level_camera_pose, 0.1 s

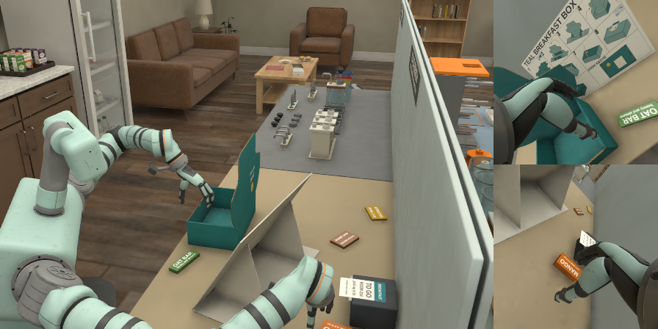R 154 752 827, -2 100 0, 50 1 86, 67, tips 13 -1 105, 18 79 106, 3 79 106. L -159 698 1259, 0 100 0, -96 0 28, 70, tips 12 2 105, 18 -81 105, 4 -81 105. Base. Camera 878, 0 41 91, 100 1 0
R538688457498600500550501586067t500500500i500500500m500500500 L460674565500600500404500528070t500500500i500500500m500500500 B500500500

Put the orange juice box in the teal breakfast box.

R547695462500600500548500588067 L460675565500600500404500528069
